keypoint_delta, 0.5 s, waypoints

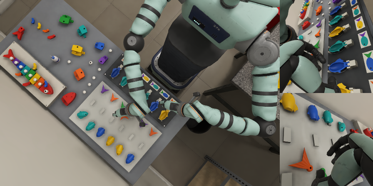R -89 986 -21, 0 100 0, -99 0 -12, 20, tips 14 17 91, 14 62 91, 5 37 62. L 144 919 21, 1 100 0, 98 -1 -19, 19, tips 14 -17 90, 14 -61 91, 5 -36 63. Base. Camera 1838, 0 100 9, 100 0 0

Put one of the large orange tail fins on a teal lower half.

R500545498497500498506501499t500500500i500500500m500499500 L500500500505500500496500502t500500500i500500500m500500499 B500500500
